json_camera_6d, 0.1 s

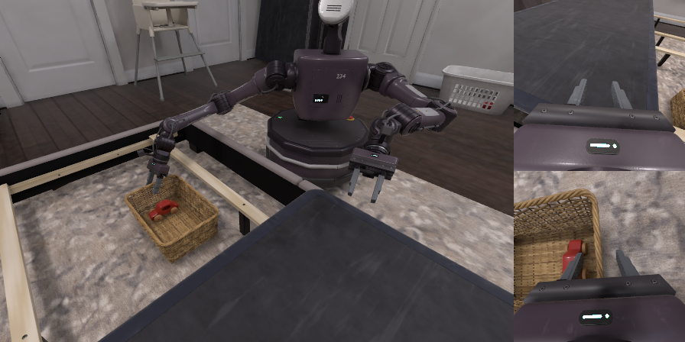R -462 75 1121, -33 94 12, -68 -32 66, 62. L 268 58 646, -43 81 -39, -88 -28 38, 45. Camera 829, 1 -81 -58
{"right": {"position": [-0.462, 0.075, 1.121], "rotation": [-0.651, -0.136, -0.746, -0.684, -0.322, 0.655], "gripper": 0.062}, "left": {"position": [0.268, 0.058, 0.646], "rotation": [-0.200, -0.510, -0.837, -0.880, -0.282, 0.382], "gripper": 0.045}}

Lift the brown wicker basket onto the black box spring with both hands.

{"right": {"position": [-0.462, 0.082, 1.127], "rotation": [-0.651, -0.136, -0.747, -0.684, -0.321, 0.655], "gripper": 0.062}, "left": {"position": [0.268, 0.059, 0.646], "rotation": [-0.200, -0.510, -0.837, -0.880, -0.282, 0.382], "gripper": 0.045}}
